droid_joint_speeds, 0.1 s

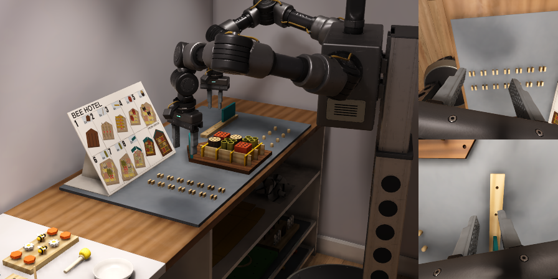R joints 106 27 -124 88 -64 15 -121, 582 -264 887, 0 0 -100, 100 2 0, 30. L joints 117 45 -121 105 -74 15 27, 510 361 958, 0 0 -100, 87 -50 0, 68. Torso joints 697. Base. Camera -35 2057 1681, 25 -90 -36, -96 -27 0

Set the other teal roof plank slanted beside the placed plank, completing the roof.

[0.03, 0.46, -0.12, -0.02, 0.00, -0.03, -0.18, 0.73, 0.00, 0.00, 0.00, 0.01, 0.00, 0.00, 0.00, 0.39, 0.000, 0.000, 0.000, 0.00]
